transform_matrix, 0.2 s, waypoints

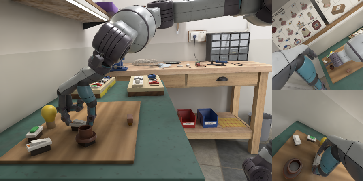R 803 229 41, 1 0 -100, 98 -18 1, 29, tips 21 23 153, 22 91 154, 9 54 90. L 610 330 412, 0 0 -100, -100 0 0, 119, tips 22 14 152, 30 -130 154, 6 -130 154. Base. Camera 586 748 261, 8 -97 -24, -100 -7 -4
right matrix: 0.181 0.983 0.006 0.803 0.983 -0.181 0.001 0.229 0.002 0.006 -1.000 0.041; gripper: 0.029; thumb: 0.021 0.023 0.153; index: 0.022 0.091 0.154; middle: 0.009 0.054 0.090
left matrix: -0.001 -1.000 0.000 0.610 -1.000 0.001 -0.003 0.330 0.003 0.000 -1.000 0.412; gripper: 0.119; thumb: 0.022 0.014 0.152; index: 0.030 -0.130 0.154; middle: 0.006 -0.130 0.154
base: 0.000 0.000 0.000

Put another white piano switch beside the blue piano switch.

right matrix: 0.164 0.986 0.006 0.802 0.986 -0.164 0.001 0.226 0.002 0.006 -1.000 0.051; gripper: 0.014; thumb: 0.024 0.053 0.146; index: 0.026 0.063 0.147; middle: 0.009 0.054 0.086
